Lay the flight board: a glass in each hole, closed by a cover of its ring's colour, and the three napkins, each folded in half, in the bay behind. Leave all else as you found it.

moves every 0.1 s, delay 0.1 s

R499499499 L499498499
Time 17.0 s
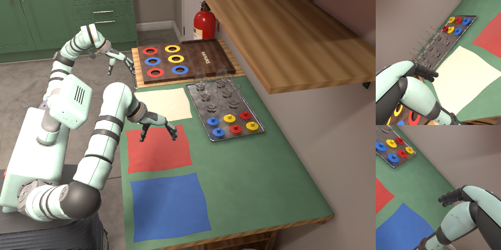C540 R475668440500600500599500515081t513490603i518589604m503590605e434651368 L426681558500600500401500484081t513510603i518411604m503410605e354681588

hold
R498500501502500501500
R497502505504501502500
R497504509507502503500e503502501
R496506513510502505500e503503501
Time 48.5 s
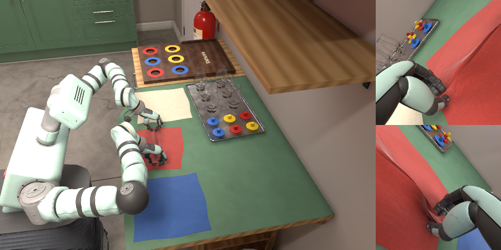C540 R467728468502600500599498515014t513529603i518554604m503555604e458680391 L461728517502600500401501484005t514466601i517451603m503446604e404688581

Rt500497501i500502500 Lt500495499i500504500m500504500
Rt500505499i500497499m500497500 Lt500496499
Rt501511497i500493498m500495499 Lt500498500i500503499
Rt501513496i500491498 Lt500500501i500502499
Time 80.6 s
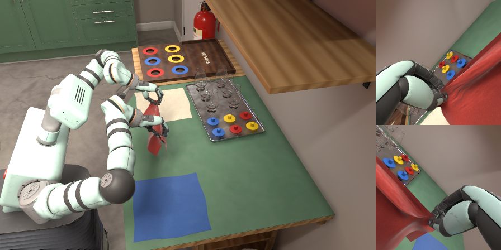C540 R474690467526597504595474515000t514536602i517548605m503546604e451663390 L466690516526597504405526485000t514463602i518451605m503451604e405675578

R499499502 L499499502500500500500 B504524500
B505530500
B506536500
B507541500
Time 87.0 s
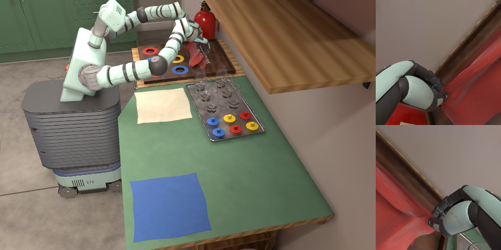C540 R521707649510600501598490515000t514536602i517548605m503546604e463684578 L511707698510599502402510485000t514463602i518451605m503451604e429689740

hold
hold
hold
hold
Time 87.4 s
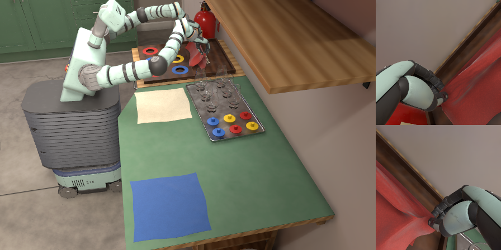C540 R520707649510599502598490515000t514536602i517548605m503546604e463684578 L511707697510599502402510485000t514463602i518451605m503451604e429689740

L499498499
hold
R502500500 L502501500
R508505501500500502500 L509505501500500502500
R513509501499500503500 L513508502499500503500
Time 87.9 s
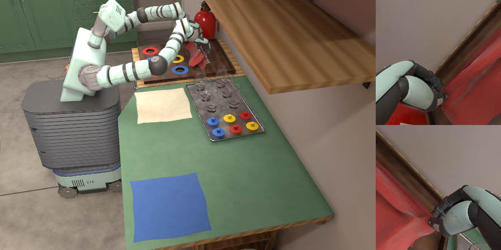C540 R522708649509600502598491515000t514536602i517548605m503546604e463685580 L513708698509600502402509485000t514463602i518451605m503451604e431690738

R514509501499500503500 L514509502499500503500
R514508502500500502500 L514508503500500502500
R513508502500500502500 L513507503500500502500
R512509501500500502500 L512509502500499502500
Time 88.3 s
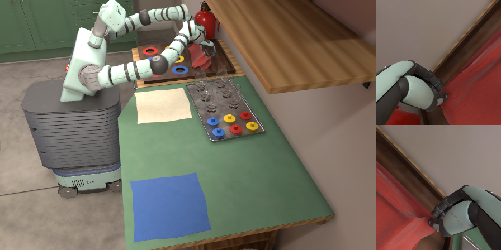C540 R529713651504600501599496515000t514536602i517548605m503546604e463688586 L520713699504600501401504485000t514463602i518451605m503451604e434692734

R511510501500500501500 L511510501500499502500
R510511501500500501500 L511511501500500501500
R509511500500500501500 L510511502500500501500
R508511500500500501500 L509510502500500501500
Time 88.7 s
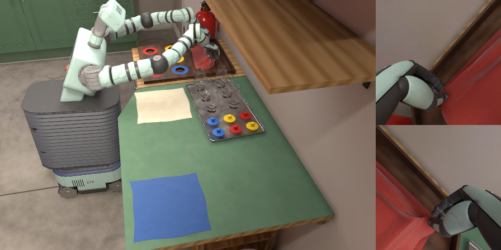C540 R534719651501600500599499515000t514536602i517548605m503546604e463690591 L525719700501600501401501485000t514463602i518451605m503451604e437694730

R509511501500500501500 L509510502
R507508500 L507508501500500501500
hold
L499499499
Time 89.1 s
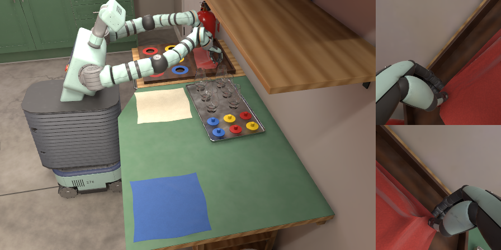C540 R538723652500600500599500515000t514536602i517548605m503546604e462692596 L529723701499600500401499485000t514463602i518451605m503451604e439696726

L498498500500500499500
L498498500
hold
hold
R499499499t500509497m501497499 L499499499
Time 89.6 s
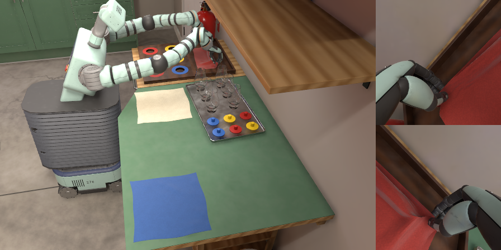C540 R538722652500600500599500515000t514536602i517548605m503546604e462692595 L529723701500600500401500485000t514463602i518451605m503451604e439696727

R500499499t500502499i501496499m500501500 L501499500
R500499499t499494501i501502500m500504501 L501499500t500496498i500506498m500502499
R500500499t499492502i501503501m500505501 L501499500t499505501i500501500m500499500
R500500499500500500500t499488502i500508501m500508501 L501499500t499512503i500496501m500495501
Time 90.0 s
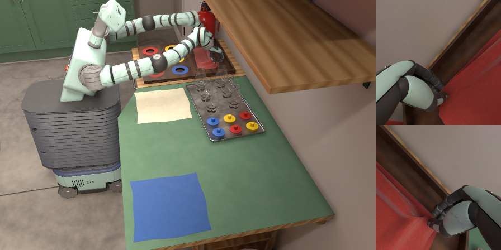C540 R539723652500600500599500515005t513531603i518549605m503549605e461692597 L530723701500600500401500485001t514464602i518451605m503450604e439696726

R500499499t499494501i500504500m500504500 L501499499m500496501
R500499499t500494500i500505500m500505500 L502499499500500499500t499511501i500493500m500494500
R501499499500500499500t500499500i500501500m500501500 L502498500t500504500i500498500m500499500
R502498499500500498500t500495500i500505500m500505500 L502498500500500498500t500506500i500495500m500495500
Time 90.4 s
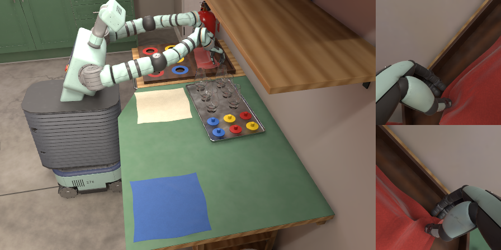C540 R540723652501600500599499516019t513524604i518555605m503555605e461691600 L531723701501600500401501485018t513476604i518445605m503445605e440696725

R501498499501500498500t500498500i500502500m500502500 L502498500t500502500i500498500m500498500
R501499499501500498500t500494500i500505500m500506500 L502498500501500498500t500506500i500494500m500494500
R501499498500500498500t500498500i500502500m500502500 L503498499501500498500t500502500i500498500m500498500
R501498498500500498500t500494500i500505500m500505500 L503498500500500498500t500506500i500494500m500495500
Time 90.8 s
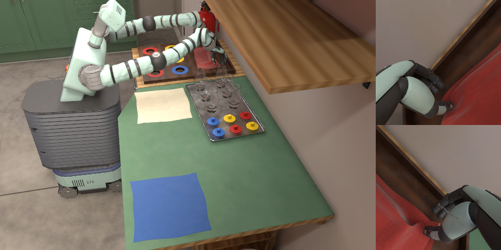C540 R543723653503600500599497515027t513520604i518559605m503560605e460691602 L533723701503600501401504485027t513480604i518441605m503440605e440697724

R500497499501500498500t500498500i500502500m500502500 L502497500500500498500t500502500i500498500m500498500
R498493499501500498500t500496500i500504500m500504500 L500493500501500498500t500504500i500496500m500496500
R497489498500500497500t500498500i500502500m500502500 L499489499501500498500t500502500i500498500m500498500
R496487498500500497500t500497500i500503500m500503500 L498486499500500497500t500503500i500497500m500497500
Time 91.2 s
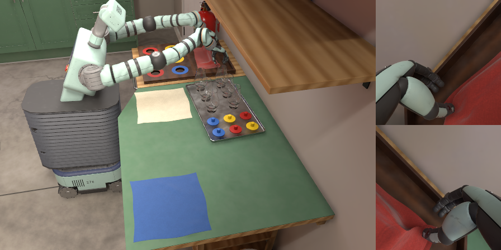C540 R544721653507600501599493515035t512516604i518563605m503563605e460691602 L534721702506600501401506485035t512484604i518437605m503437605e440696724

R496487498501500498500 L497485499500500497500
R496486498501500498500t500498500i500502500 L498486499501500498500t500502500
R495486498500500498500t500498500i500502500m500502500 L497486499501500498500t500503500i500498500m500498500
R489483496t500498500 L489482498
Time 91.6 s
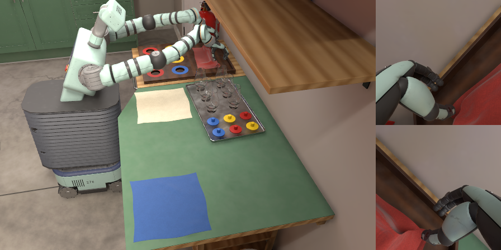C540 R543715653510600501598490515039t512514604i518565605m503565605e460689600 L534715702510599502402510485039t512486604i518435605m503435605e440694725

R481478496t500498500i500502500m500502500 L482478496i500498500m501498500
R477476495t501498500 L479476496t500502500
R478477495 L479477496m500499500
R486486496500500500500 L487485497
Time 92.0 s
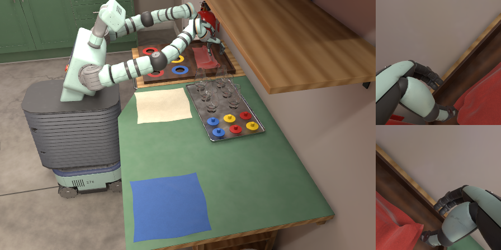C540 R535706651511599501598489515043t513512604i518567605m503567605e462685591 L526706700511599502402511485043t512489604i518433605m504433605e436690730

R494495498t500499500
hold
L499499499
hold
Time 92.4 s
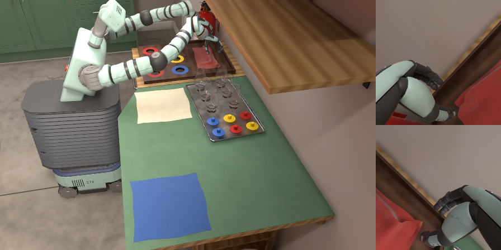C540 R534705651510599501598490515043t513511604i518567605m503567605e462685590 L525705700510599502402510485044t512489604i518433605m503433605e436690730

hold
R497497500 L498497499
L498498499
R497498499 L498498499
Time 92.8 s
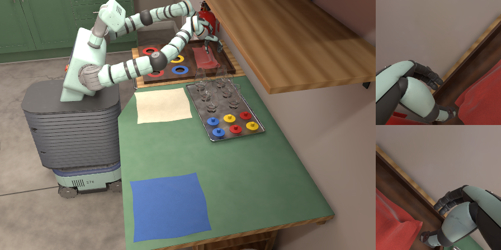C540 R534705651510599501598490515043t513511604i518567605m503567605e462685590 L525705700510599502402511485044t512489604i518433605m503433605e436690730

hold
hold
hold
R487498491t500499500i500501500m500501500e502498486 L487497492t501501500i500499500m500499500e498498503
R476497483500500501500t500498500i500502500m500502500 L476496484500500501500t501502500i500498500m500498500e494496508
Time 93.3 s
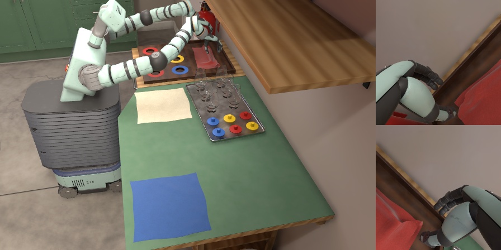C540 R533705651510599501598490515044t513511604i518567605m503567605e462684586 L524705700510599502402510485044t512489604i518433605m503433605e435689731

R471495479500500502500 L471495481
R472496480t500498500i500502500m500502500 L472496481499500502500t500502500i500498500m500498500
R473496481500500502500 L472496482
R472496481t500498500i500502500m500502500 L472496482500500502500t500502500i500498500m500498500
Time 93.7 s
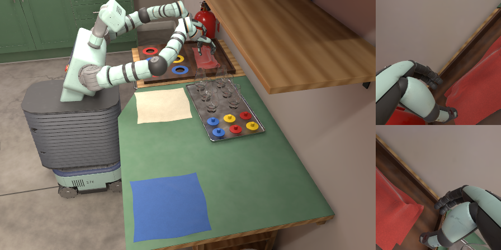C540 R521704643509600501598491515048t513509604i518569605m503569605e462683572 L512704692509600501402509485048t513491604i518431605m503430605e432687735

R471496481500500502500 L472496481500500502500
R472496481499500503500t500498500i500502500m500502500 L472495481500500502500t500502500i500498500m500498500
R472496481499500503500 L472496481499500502500
R473496481t500498500i500502500m500502500 L473497482499500502500t500502500i500498500m500498500
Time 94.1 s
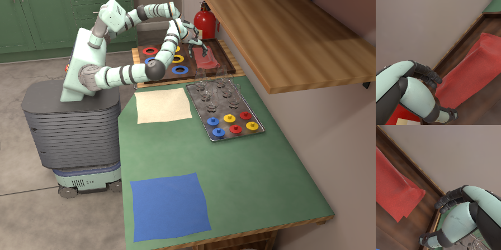C540 R509703635507600501599493515051t513507604i518571605m503571605e460681561 L500703684507600501401507485051t513493604i518429605m503429605e430683737

R475500481500500502500 L476500482500500502500
R477504481t500498500i500502500m500502500 L478504482500500502500i500498500
R478507481499500502500 L480506482t500501500
R479507482499500502500 L480506482500500502500t500502500m500499500
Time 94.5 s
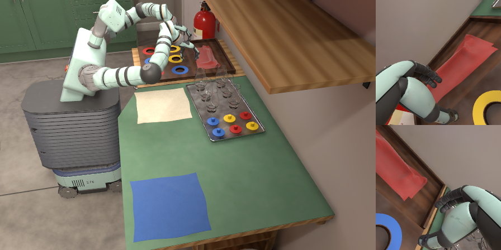C540 R499704627505600501599494515055t513506604i518573606m503573605e456680550 L490704676505600501401505485054t513494605i518427605m503427605e430680736

R479506482500500502500t500499500 L479506482
R478505481500500502500t500498500i500501500m500501500 L479506482i500499500m500498500
R478506482 L479506481499500502500
R479506482499500502500i500502500m500502500 L479506481t500502500i500498500
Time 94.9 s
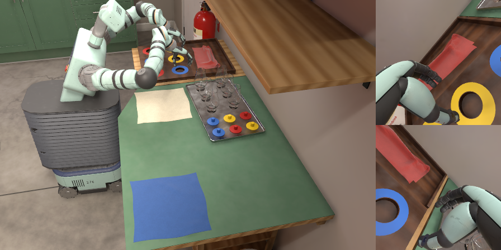C540 R489708619504600501599496515057t513504604i518574606m503574605e452680541 L481708668504600501401504484057t513496605i518426605m503426605e431677733

R479506482t500499500 L480506482
R481505483 L482505484500500501500t500501500
R487503490 L488503490
R495500497 L495500497
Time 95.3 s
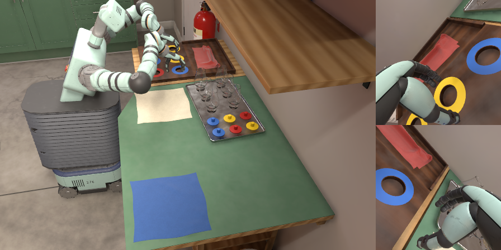C540 R481711611502600500599498515060t513503604i518575606m503576605e447679534 L473711661502600501401502484059t513497605i518425605m503425605e432674730

hold
hold
hold
hold
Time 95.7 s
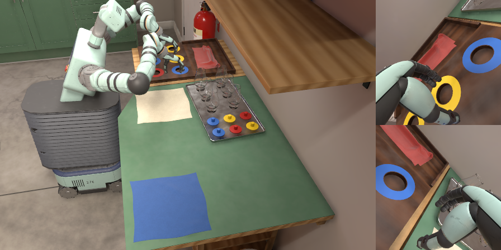C540 R481711611502600500599498515060t513503604i518575606m503576605e447679534 L473711660501600500401501484059t513497605i518425605m503425605e432674729

R500498501
L500499501
hold
hold
hold
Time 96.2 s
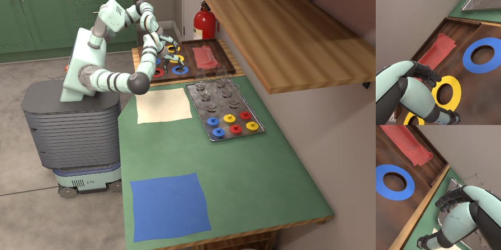C540 R481711611502600500599498515060t513503604i518575606m503576605e447679534 L473711661501600500401501484059t513497605i518425605m503425605e432674730

B500499500
B499495500
B498490500
B498484500
B497479500
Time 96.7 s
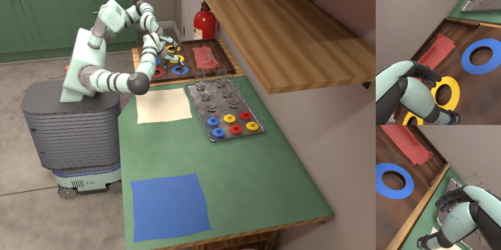C540 R481711609502600500599498515060t513503604i518575606m503576605e447679530 L473711658501600500401501484059t513497605i518425605m503425605e432674725

B496473500
R499499499 B496468500
B495464500
B494459500
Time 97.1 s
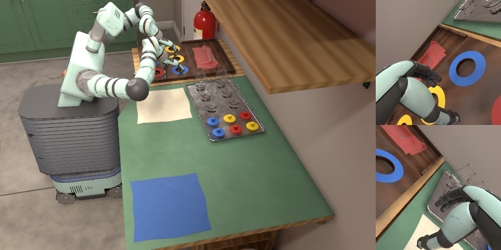C540 R481711596502600500599498515060t513503604i518575606m503576605e447679516 L473711645501600500401501484059t513497605i518425605m503425605e432674712

B494455500
B493451500
B492447500
B492443500
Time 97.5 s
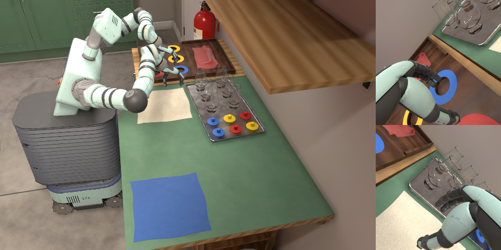C540 R481711575502600500599498516060t513503604i518575606m503576605e447679494 L473711624501600500401501484059t513497605i518425605m503425605e432675690

B492440500
B491437500
B491435500
B490432500
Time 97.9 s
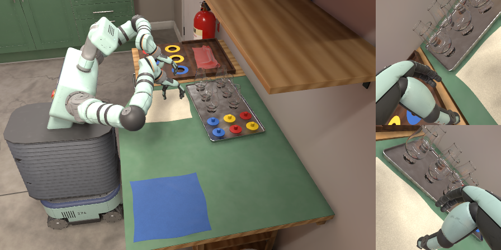C540 R482711548502600500599498516060t513503604i518575606m503576605e448679466 L474711597501600500401501484059t513497605i518425605m503425605e433675662

B490430500
B490430500
B490429500
B490428500
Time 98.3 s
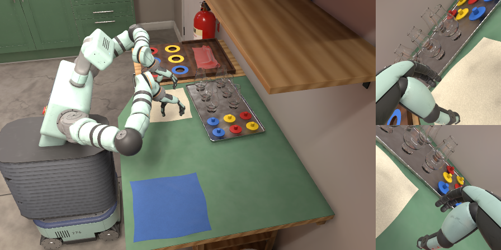C540 R482711516502600500599498516060t513503604i518575606m503576605e448679435 L474711565501600500401501484059t513497605i518425605m503425605e433674630

B490428500
B490428500
B490429500
B490430500
